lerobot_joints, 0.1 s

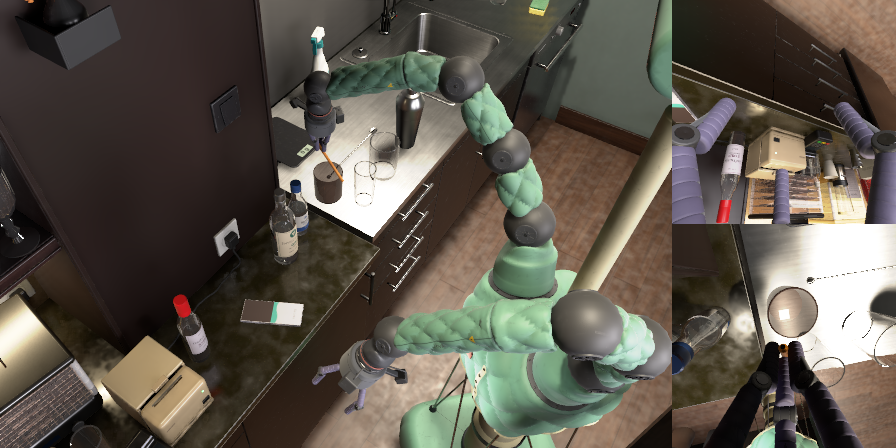R joints 33 21 2 79 150 -63 -2, 466 -598 242, -2 -20 -98, -35 -92 19, 9. L joints -14 8 30 104 -51 25 70, 537 87 179, 42 -8 -90, -23 95 -19, 92. Torso joints 296. Camera 629 618 1367, -11 -63 -77, -99 17 0
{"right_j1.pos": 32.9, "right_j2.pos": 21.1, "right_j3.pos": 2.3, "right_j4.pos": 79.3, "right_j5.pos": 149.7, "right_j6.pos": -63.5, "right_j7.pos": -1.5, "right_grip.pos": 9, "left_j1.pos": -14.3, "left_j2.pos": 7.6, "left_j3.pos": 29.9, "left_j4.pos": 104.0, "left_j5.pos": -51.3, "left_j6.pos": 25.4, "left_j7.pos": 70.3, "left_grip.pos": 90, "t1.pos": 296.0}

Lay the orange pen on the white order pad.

{"right_j1.pos": 30.1, "right_j2.pos": 16.0, "right_j3.pos": 4.1, "right_j4.pos": 86.3, "right_j5.pos": 148.5, "right_j6.pos": -59.4, "right_j7.pos": -8.8, "right_grip.pos": 0, "left_j1.pos": -14.3, "left_j2.pos": 7.6, "left_j3.pos": 30.0, "left_j4.pos": 104.0, "left_j5.pos": -51.4, "left_j6.pos": 25.4, "left_j7.pos": 70.4, "left_grip.pos": 90, "t1.pos": 296.0}
